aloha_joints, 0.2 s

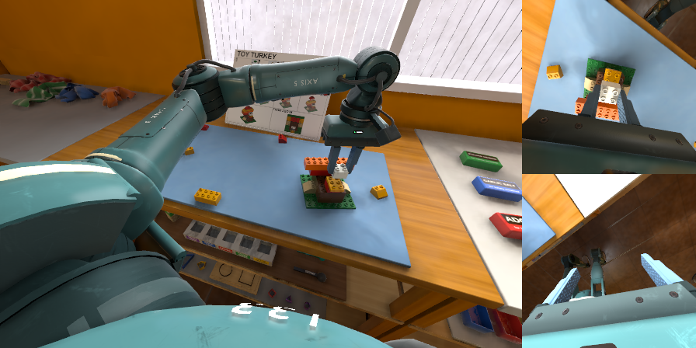R joints -9 130 33 103 -47 97 -149, 359 -319 300, 0 0 -100, 0 -100 0, 110. L joints 95 31 -84 90 -85 99 -84, 492 125 122, -1 0 -100, -60 80 0, 30. Torso joints 260. Base. Head 38 41. Camera 96 52 416, 59 46 -66, 61 -79 0
[1.665, 0.536, -1.467, 1.563, -1.483, 1.726, -1.465, 0.28, -0.157, 2.263, 0.575, 1.804, -0.816, 1.700, -2.595, 1.00, 0.260, 0.000, 0.000, 0.000, 0.660, 0.719]

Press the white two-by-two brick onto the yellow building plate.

[1.651, 0.539, -1.472, 1.569, -1.494, 1.712, -1.462, 0.00, -0.156, 2.263, 0.575, 1.804, -0.816, 1.700, -2.595, 1.00, 0.260, 0.000, 0.000, 0.000, 0.659, 0.719]
